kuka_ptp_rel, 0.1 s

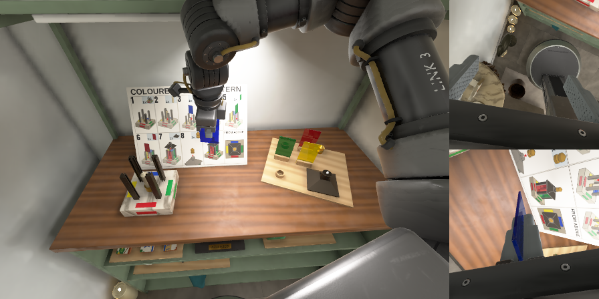R joints 126 17 -113 107 -70 16 -67, 536 -141 205, 23 -4 -97, 88 -42 23, 2. L joints -1 144 59 131 -72 60 166, 298 271 407, 16 7 -98, -13 -99 -9, 110. Torso joints 689. Base. Head -21 44. Camera 127 -30 539, 67 -26 -69, -37 -93 0

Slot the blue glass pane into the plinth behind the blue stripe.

R: PTP_REL {A1 -0.66, A2 -2.63, A3 0.84, A4 -3.43, A5 0.25, A6 1.64, A7 -0.87}
R: GRIP(0.0)
